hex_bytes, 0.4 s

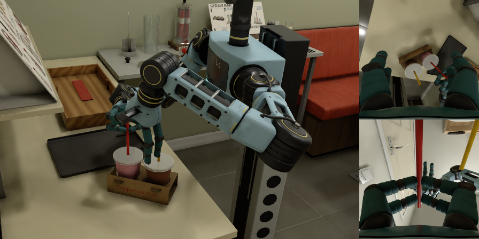R -122 543 971, 21 -1 -98, 98 0 21, 2, tips 19 -9 108, 19 9 109, -19 9 108, -19 -9 108. L -89 497 825, -28 94 20, -76 -35 55, 112, tips 19 65 131, 19 -66 132, -19 -66 131, -19 66 131. Base. Camera 769, 2 47 88, 100 -5 0

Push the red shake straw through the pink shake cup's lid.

9F07FC800800800800FFF800800800800800800800800800800800800800800800800800800000800800800800800800800800800800800800800800800
